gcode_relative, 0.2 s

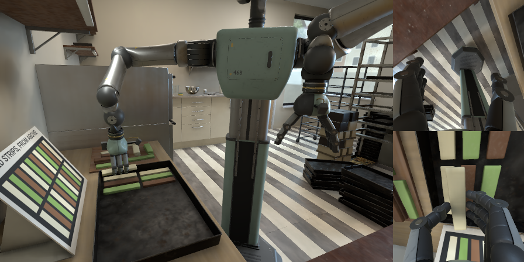R 322 -513 74, -13 -9 -99, 73 66 -16, 28, tips 0 -23 145, 23 22 146, 0 22 147, -23 22 147. L 360 174 276, 0 0 -100, 0 -100 0, 126, tips 0 76 145, 23 -74 147, 0 -74 147, -23 -74 147. Base. Camera 1014 14 472, -93 -25 -27, -27 96 2

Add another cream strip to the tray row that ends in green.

T1 G91 G1 X35.5 Y28.9 Z-2.7 A-1.1 B0.6 C-1.3 S13.0
